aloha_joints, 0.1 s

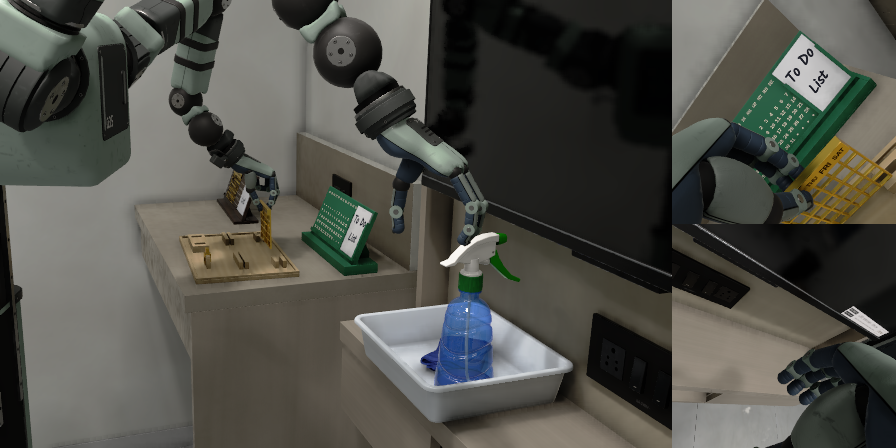R joints 150 2 -15 110 -1 -4 9, 539 -321 299, -1 1 -100, 93 -36 -1, 61, tips 13 3 105, 17 76 105, 3 76 105, -11 76 102. L joints 137 49 -59 122 -57 26 -63, 306 498 126, 12 3 -99, -95 -28 -13, 4, tips 13 -31 105, 20 -47 106, 6 -47 106, -8 -34 50. Torso joints 780. Base. Camera 415 -1110 507, 3 97 -25, 100 -2 2
[2.390, 0.855, -1.031, 2.137, -0.988, 0.454, -1.108, 0.04, 0.013, -0.031, 0.105, 0.020, -0.047, 0.106, 0.006, -0.047, 0.106, -0.008, -0.034, 0.050, 2.620, 0.038, -0.262, 1.924, -0.015, -0.073, 0.162, 0.75, 0.013, 0.003, 0.105, 0.017, 0.076, 0.105, 0.003, 0.076, 0.105, -0.011, 0.076, 0.102, 0.780, 0.000, 0.000, 0.000]

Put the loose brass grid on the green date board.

[2.353, 0.776, -0.929, 1.967, -0.820, 0.391, -0.834, 0.00, 0.014, -0.042, 0.101, 0.019, -0.042, 0.104, 0.005, -0.041, 0.103, -0.008, -0.034, 0.049, 2.623, 0.038, -0.263, 1.927, -0.016, -0.072, 0.161, 0.76, 0.013, 0.003, 0.104, 0.018, 0.077, 0.105, 0.003, 0.076, 0.105, -0.011, 0.076, 0.102, 0.780, 0.000, 0.000, 0.000]
